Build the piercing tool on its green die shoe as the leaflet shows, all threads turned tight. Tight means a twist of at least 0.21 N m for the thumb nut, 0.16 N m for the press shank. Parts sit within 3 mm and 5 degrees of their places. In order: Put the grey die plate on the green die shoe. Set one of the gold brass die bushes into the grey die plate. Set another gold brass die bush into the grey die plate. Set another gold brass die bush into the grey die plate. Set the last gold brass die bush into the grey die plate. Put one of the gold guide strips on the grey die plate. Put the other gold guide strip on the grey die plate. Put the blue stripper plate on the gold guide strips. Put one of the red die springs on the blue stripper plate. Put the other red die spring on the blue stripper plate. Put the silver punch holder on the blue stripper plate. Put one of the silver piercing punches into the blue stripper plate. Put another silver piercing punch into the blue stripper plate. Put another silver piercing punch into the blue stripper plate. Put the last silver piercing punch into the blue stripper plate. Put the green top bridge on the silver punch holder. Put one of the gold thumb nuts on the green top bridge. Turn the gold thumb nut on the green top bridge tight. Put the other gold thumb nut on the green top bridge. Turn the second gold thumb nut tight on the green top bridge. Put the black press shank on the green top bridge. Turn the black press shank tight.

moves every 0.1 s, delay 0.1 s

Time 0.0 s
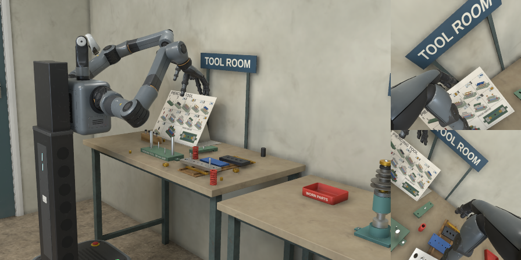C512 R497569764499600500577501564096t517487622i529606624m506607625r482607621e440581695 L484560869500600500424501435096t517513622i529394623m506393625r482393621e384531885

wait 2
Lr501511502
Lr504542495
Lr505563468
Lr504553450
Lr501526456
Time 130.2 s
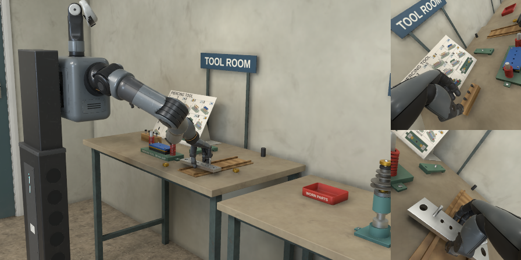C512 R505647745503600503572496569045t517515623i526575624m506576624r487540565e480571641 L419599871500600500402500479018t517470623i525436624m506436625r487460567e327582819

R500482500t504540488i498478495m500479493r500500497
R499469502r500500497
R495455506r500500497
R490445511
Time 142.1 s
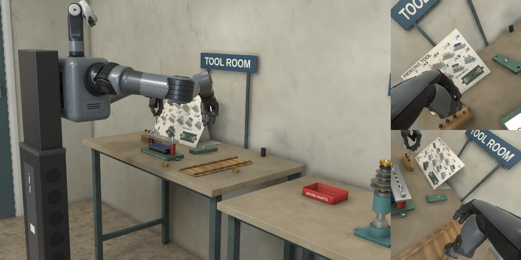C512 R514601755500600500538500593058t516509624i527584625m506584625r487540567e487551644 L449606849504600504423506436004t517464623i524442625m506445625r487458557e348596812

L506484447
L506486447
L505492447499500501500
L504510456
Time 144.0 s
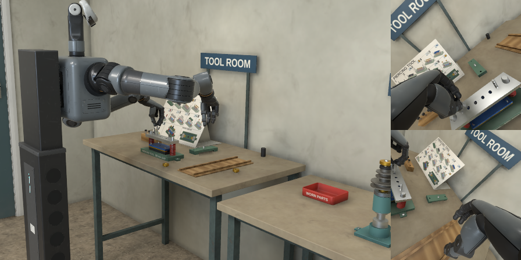C512 R514601755500600500538500593058t516509624i527584625m506584625r487540567e487550644 L452614814505600505423507436004t517464623i524442625m506445625r487458556e348604803

L500511500
L500509500
L500505500
hold
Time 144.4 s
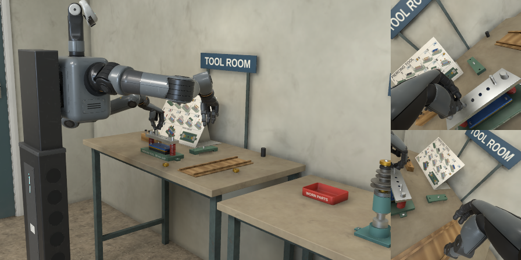C512 R514601755500600500538500593058t516509624i527584625m506584625r487540567e487550644 L452618814505600506423507436004t517464623i524442625m506445625r487458556e347605802

hold
hold
L500506500
L500512500t500491497r500499500
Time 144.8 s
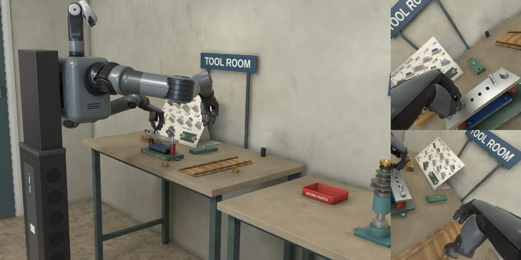C512 R514601755500600500538500593058t516509624i527584625m506584625r487540567e487550644 L452619814505600506423508436004t517464623i524442625m506445625r487458556e346605802

L500512500
L500508499t500493498i500504499m500504498
L499505499t500497499i500501499m500501499
L500503500t501500500i500499500m500499500r500501500
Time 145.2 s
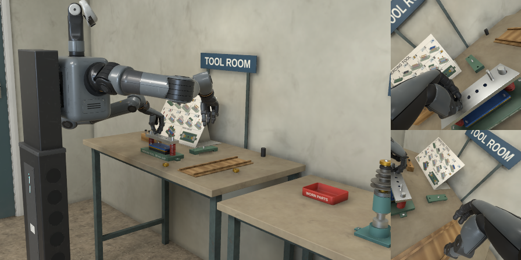C512 R514601755500600500538500593058t516509624i527584625m506584625r487540567e487550644 L452623814505600506423507436004t516464623i524442625m506445625r486457556e345606801

L500500500t500501500i500499500m500499500
Lt500502500i500498500m500498500
L500497500t500503500i500498500m500498500
L500497500t500505500i501494500m500493500r500500502
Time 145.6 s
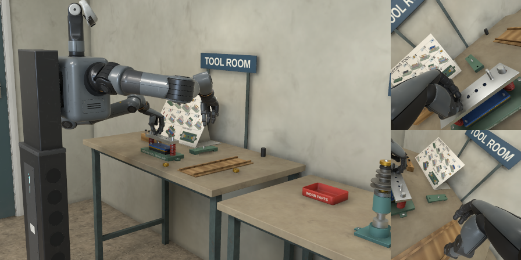C512 R514601755500600500538500593058t516509624i527584625m506584625r487540567e487550644 L452624814505600506423507436008t517466623i525440625m506442625r487458556e345606801

L500498500i500496500m500493500r500501505
Lm500495500r500500506
Lt500501500r500501506
Lr500501505
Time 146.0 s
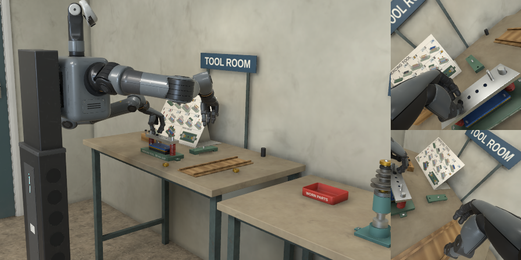C512 R514601755500600500538500593058t516509624i527584625m506584625r487540567e487550644 L452623814505600506423508436018t517470623i525436625m506436625r487459562e345606801

L500498500r500501504
L500487501
L499474503i500499500
L497466513
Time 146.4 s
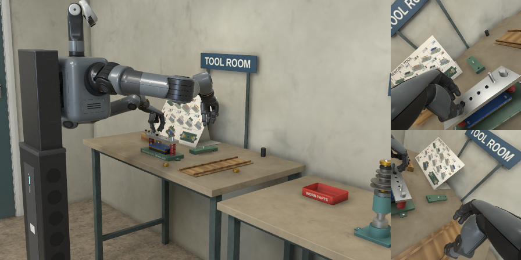C512 R514601755500600500538500593058t516509624i527584625m506584625r487540567e487550644 L452619814505600506423508436018t517471623i525436625m506436625r487460566e346605802

L495466526
L492480540e495487515
L490497549e487488513
L489508552499500500500
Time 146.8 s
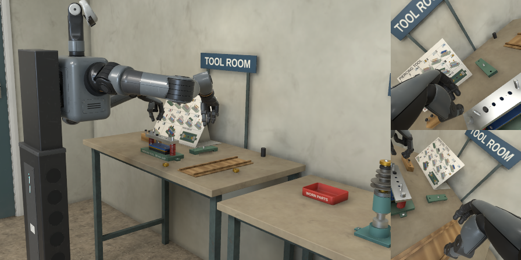C512 R514601755500600500538500593058t516509624i527584625m506584625r487540567e486550644 L450608827505600506423507436019t517471623i525435625m506436625r487460566e347601807

L489511552
R500499500 L490512551
L490513551500500500500
L490514552
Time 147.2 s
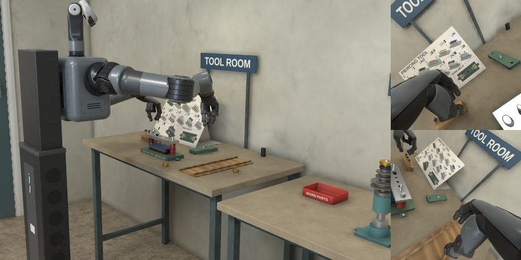C512 R514601755500600500538500593058t516509624i527584625m506584625r487540567e487550644 L445613850505600504423506436019t517471623i525435625m506436625r487460566e342597810

L490514551500500500500
L491516547
L492520541500500500500
L495521525
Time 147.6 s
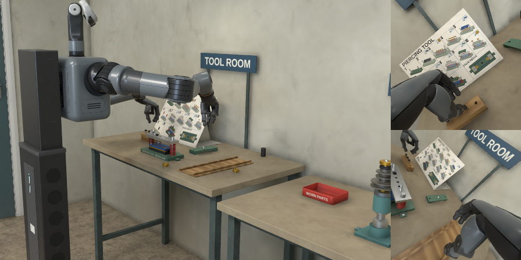C512 R513601755500600500538500593058t516509624i527584625m506584625r487540567e487550644 L441620872504600503423505436019t517471623i525435625m506436625r487460566e342594814

L498519510
L499513501
L500506499
hold
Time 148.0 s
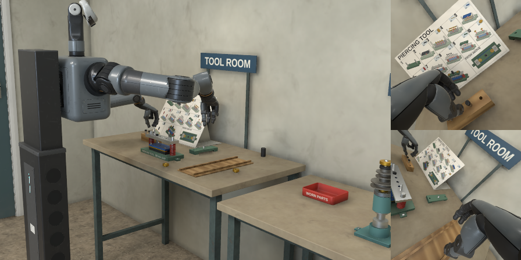C512 R514601755500600500538500593058t516509624i527584625m506584625r487540567e487550644 L440627876504600503423505436019t517471623i525435625m506436625r487460566e342594814

L500500500
hold
hold
L503508496
L506516493
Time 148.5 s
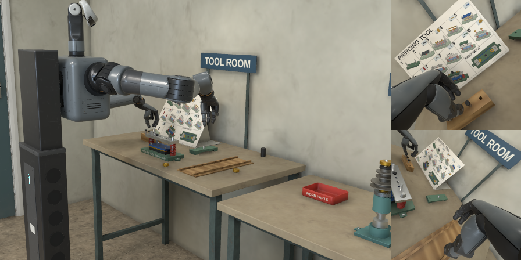C512 R514601755500600500538500593058t516509624i527584625m506584625r487540567e487550644 L440627876504600504423506436019t517471623i525435625m506436625r487460566e342594814

L505518494
L502516497t500498500i500503500m500503500
L500511499t500495500i500505500m500506500
L500506500
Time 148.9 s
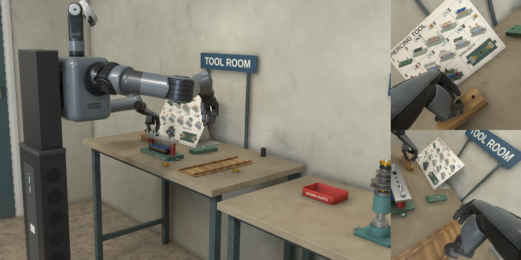C512 R514601755500600500538500593058t516509624i527584625m506584625r487540567e487550644 L442635874504600504423505436017t517470623i525436625m506437625r487460566e344596812

Lt500496500i500505500m500506500
L500501500t500496500i500505500m500506500
Lt500496500i500505500m500506500
Lt500501500i499506500m500501499
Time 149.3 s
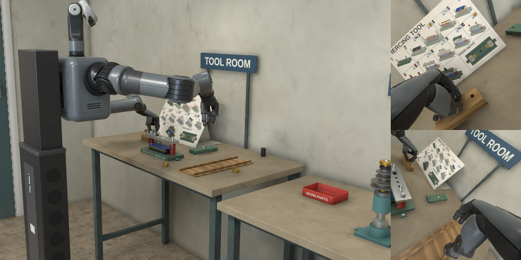C512 R514601755500600500538500593058t516509624i527584625m506584625r487540567e487550644 L442636874504600504423506436006t517466624i524442625m506444626r487460566e344597811

Lt500496499i500501499m500502498
Lt501491497i500502498m500504497r500500498
Lt501488496i500502498r500500497
Lt501492498m500504499
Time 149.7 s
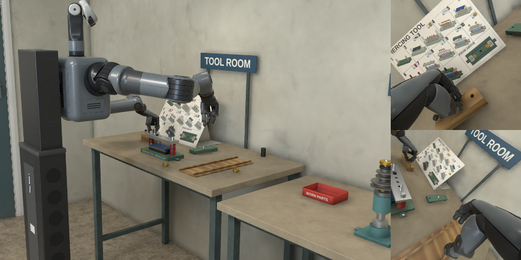C512 R513601755500600500538500593058t516509624i527584625m506584625r487540567e487550644 L442636874504600504423506436005t517465624i524443624m506445625r487460565e344597811

Lr500500497
L500497500r500500497
L500494500t501492498
L500484500r500500497
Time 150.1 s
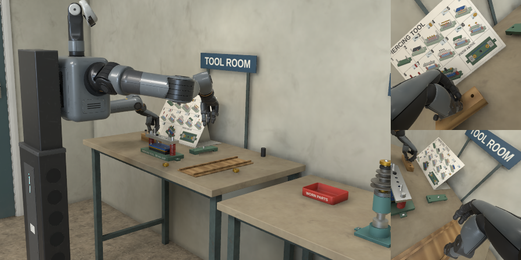C512 R514601755500600500538500593058t516509624i527584625m506584625r487540567e487550644 L442635874504600504423505436005t517465624i524443624m506445625r487460561e344597811

L500474499i500504499m500505498
L502464492r500499497
L505461483499500500500t500492497
L510469470t500491497m500505497r500499498
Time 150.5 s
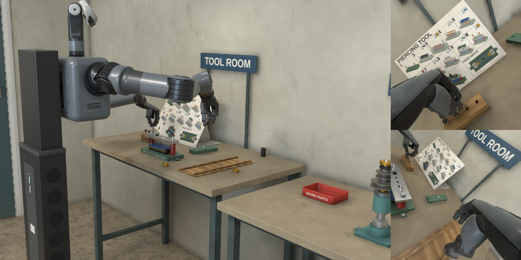C512 R513601755500600500538500593058t516509624i527584625m506584625r487540567e487550644 L442623872504600504423506436004t517465624i524443625m506445625r487459558e343595813

L513479459t500490496i500505498r500499499
L514486454t501490497r500499499
L515489452r500499499e507505495
L515489452
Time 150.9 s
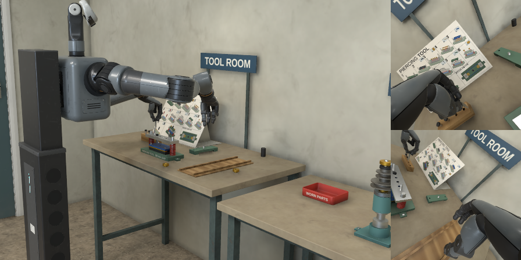C512 R514601755500600500538500593058t516509624i527584625m506584625r487540567e487550644 L448614854504600503423505436004t517464623i524443624m506445625r487458557e345596812

L515489452500500500500
L515489453
L515489453
L515489452
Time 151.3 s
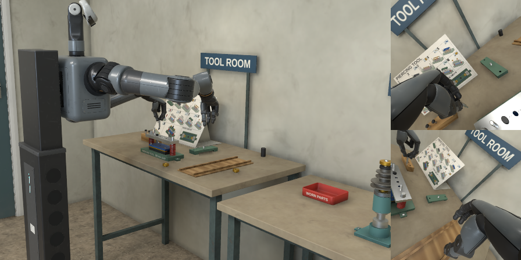C512 R514601755500600500538500593058t516509624i527584625m506584625r487540567e487550644 L455609833505600504423506436004t517464623i524443624m506445625r486457556e350599809

L515489452
L515488453
L514490454
L513500457
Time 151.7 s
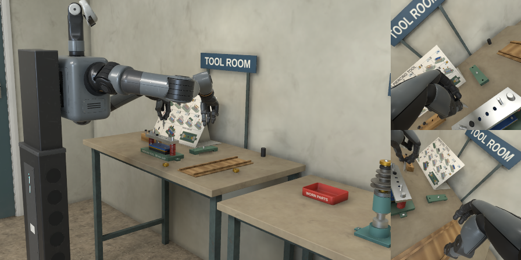C512 R513601755500600500538500593058t516509624i527584625m506584625r487540567e487550644 L461604812505600504423506436004t517464623i524443624m506445625r486457556e360601806

L511511464e514504491
L507517478e504504494
L502517492e497503496
L500512499
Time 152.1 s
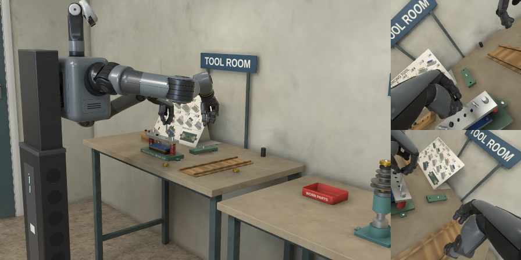C512 R514601755500600500538500593058t516509624i527584625m506584625r487540567e487550644 L466609799504600504423506436004t517464623i524443624m506445625r486457556e366603802

L499506501500500500500
hold
L500500500
hold
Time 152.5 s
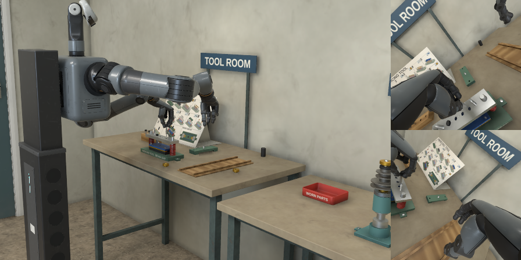C512 R514601755500600500538500593058t516509624i527584625m506584625r487540567e487550644 L465612799504600503423506436004t517464623i524443624m506445625r486457556e364604802

hold
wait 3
L500503499501500501500
L499507498503500502500
L499510498
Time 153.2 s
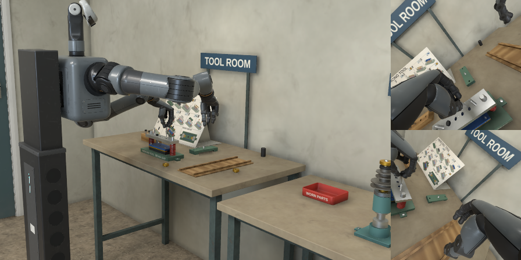C512 R514601755500600500538500593058t516509624i527584625m506584625r487540567e487550644 L465612799504600504423505436004t517464623i524443624m506445625r486457556e364604801

L499512499
L500511500
L500509500
L500505500
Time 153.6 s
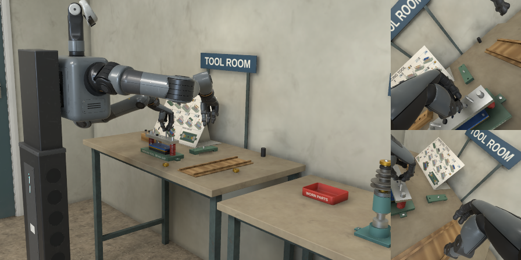C512 R514601755500600500538500593058t516509624i527584625m506584625r487540567e487550644 L465617799503600506423506436004t517464623i524443624m506445625r486457556e363604801

hold
L500500500
hold
L500501500
L500506500
L500512500t500490497m500505498
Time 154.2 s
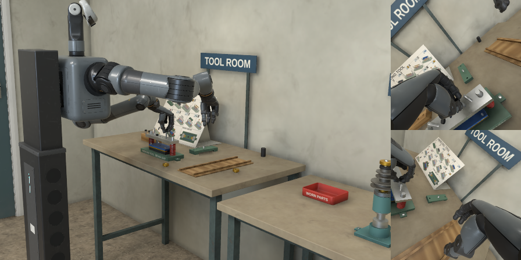C512 R514601755500600500538500593058t516509624i527584625m506584625r487540567e487550644 L465618799503600506423506436004t517464623i524443624m506445625r486457556e363604801

L499513500
L499509500t500492498i500503499m500504499
L500505500t500498499i500501499m500501499
L500503500t500501500i500499500m500500499
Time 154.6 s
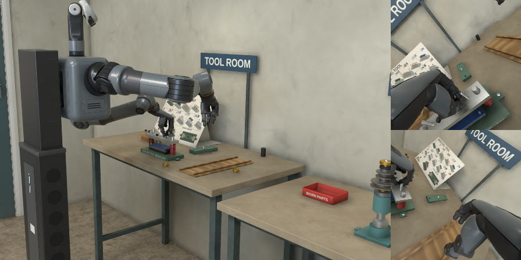C512 R514601755500600500538500593058t516509624i527584625m506584625r487540567e487550644 L465623799503600506423506436004t516464623i524443624m506444625r486457556e361605800

Lt500501500i500499500m500499499
L500499500t501502500i500498500m500498500
L500497500t500502500i500497500m500497500
L500496500t500505500i501494500m500493500r500501502
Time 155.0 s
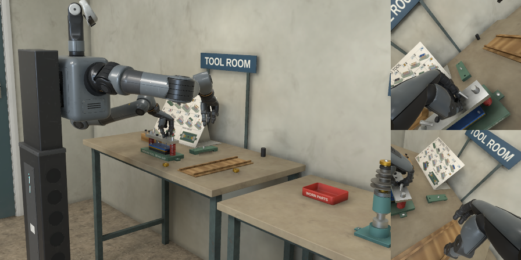C512 R514601755500600500538500593058t516509624i527584625m506584625r487540567e487550644 L465624799502600506423506436008t517466623i525442624m506443625r486457556e361605800

Lt500504500i500495500r500501505
Lt500502500r500503506
Lr500502506
Lr500501505
